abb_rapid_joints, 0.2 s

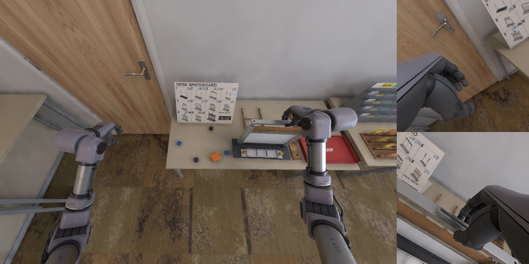R joints 23 33 105 31 -87 9, 562 -431 329, 2 0 -100, 100 -3 2, 16, tips 15 31 124, 22 62 125, 5 62 125, -12 43 55, -28 40 51. L joints 8 35 117 30 -84 15, 501 401 286, 1 0 -100, -100 0 -1, 33, tips 15 -22 124, 23 -71 126, 5 -71 126, -11 -40 66, -27 -38 59. Torso joints 532. Base. Head 0 63. Camera 223 0 885, 45 0 -89, 0 -100 0
T_ROB_R: MoveAbsJ [22.7,32.7,104.8,30.7,-87.1,9.3], vmax, fine, tool0;
T_ROB_R: g_MoveTo 16.1;
T_ROB_R: Set_thumb [14.6,31.0,123.9];
T_ROB_R: Set_index [21.8,62.3,125.0];
T_ROB_R: Set_middle [5.0,61.9,125.4];
T_ROB_R: Set_ring [-11.8,43.0,55.3];
T_ROB_R: Set_little [-27.7,40.1,51.2];
T_ROB_L: MoveAbsJ [8.0,34.7,117.0,29.8,-83.6,15.0], vmax, fine, tool0;
T_ROB_L: g_MoveTo 33.5;
T_ROB_L: Set_thumb [14.9,-22.3,124.2];
T_ROB_L: Set_index [22.6,-70.8,125.6];
T_ROB_L: Set_middle [5.0,-70.7,125.7];
T_ROB_L: Set_ring [-11.3,-40.4,65.9];
T_ROB_L: Set_little [-27.1,-37.7,59.4];
Set_torso [531.7];
Set_base [0.0,0.0,0.0];
Set_head [0.0,63.0];

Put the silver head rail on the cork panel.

T_ROB_R: MoveAbsJ [22.2,32.5,104.5,30.5,-86.3,9.1], vmax, fine, tool0;
T_ROB_R: g_MoveTo 1.5;
T_ROB_R: Set_thumb [17.1,56.9,113.9];
T_ROB_R: Set_index [20.8,49.0,120.2];
T_ROB_R: Set_middle [5.0,48.2,119.5];
T_ROB_R: Set_ring [-11.7,43.0,55.3];
T_ROB_R: Set_little [-27.5,40.2,51.1];
T_ROB_L: Set_thumb [15.0,-21.6,124.1];
T_ROB_L: Set_index [23.0,-70.2,125.7];
T_ROB_L: Set_middle [5.0,-70.8,125.7];
T_ROB_L: Set_ring [-11.5,-40.5,65.5];
T_ROB_L: Set_little [-27.3,-37.6,59.5];
Set_base [0.1,-0.1,0.0];
